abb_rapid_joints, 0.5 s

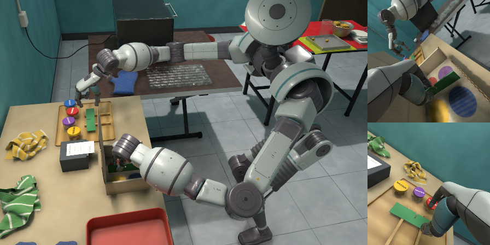R joints 97 43 -57 84 49 -71 34, 925 -279 103, 0 0 -100, 100 1 0, 33, tips 22 21 153, 22 95 155, 9 55 93. L joints 87 40 -53 90 87 -66 -55, 807 121 43, 23 -5 -97, -4 100 -6, 0, tips 22 -46 153, 30 -65 155, 6 -68 155. Torso joints 363. Base. Camera 803 1108 1047, -21 -76 -62, -97 22 5
T_ROB_R: MoveAbsJ [96.6,42.7,-56.7,84.0,49.2,-71.1,34.1], vmax, fine, tool0;
T_ROB_R: g_MoveTo 33.3;
T_ROB_R: Set_thumb [21.6,21.0,153.5];
T_ROB_R: Set_index [21.9,94.9,154.6];
T_ROB_R: Set_middle [8.6,54.6,92.8];
T_ROB_L: MoveAbsJ [87.2,39.9,-52.8,90.3,87.0,-66.4,-55.3], vmax, fine, tool0;
T_ROB_L: g_MoveTo 0.2;
T_ROB_L: Set_thumb [21.6,-46.2,153.3];
T_ROB_L: Set_index [30.1,-65.1,155.3];
T_ROB_L: Set_middle [5.6,-68.3,154.7];
Set_torso [362.9];
Set_base [0.0,0.0,0.0];

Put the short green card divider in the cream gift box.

T_ROB_R: g_MoveTo 33.8;
T_ROB_R: Set_thumb [21.1,20.7,153.4];
T_ROB_R: Set_index [21.3,95.4,154.5];
T_ROB_R: Set_middle [7.8,54.6,93.0];
T_ROB_L: MoveAbsJ [86.5,39.9,-52.6,90.1,86.8,-65.6,-54.7], vmax, fine, tool0;
T_ROB_L: g_MoveTo 0.3;
T_ROB_L: Set_thumb [22.5,-50.6,152.0];
T_ROB_L: Set_index [30.0,-62.1,154.3];
T_ROB_L: Set_middle [5.8,-66.5,153.4];
Set_base [0.0,-0.1,0.0];
